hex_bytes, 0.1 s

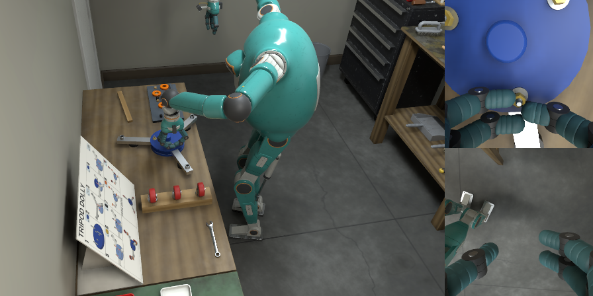R -2 977 2021, 0 100 0, -35 0 94, 40, tips 0 -29 145, 12 28 146, -12 28 146. L -140 1147 1309, 1 100 1, 95 -1 31, 0, tips 0 11 130, 12 -11 131, -12 -2 127. Base. Camera 1187, 3 66 75, 100 -5 0

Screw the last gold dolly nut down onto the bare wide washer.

800800800800800800B028008008008008008008008008008057EC8018007F7AB5FFF800800800800800800800800800800800800
